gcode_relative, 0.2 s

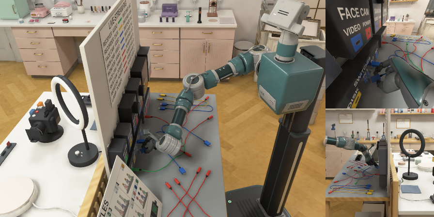R 653 -38 50, 55 -25 -79, -38 -92 2, 0, tips 9 38 122, 30 58 125, 7 45 63, -10 43 55, -22 42 51. Base. Camera 772 929 972, -17 -80 -58, -97 23 -3

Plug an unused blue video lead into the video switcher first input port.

G91 G1 X-5.0 Y1.7 Z0.1
M100 (thumb) 0.1 -13.5 6.2
M100 (index) -1.8 12.6 6.7
M100 (middle) 0.0 0.0 -1.1
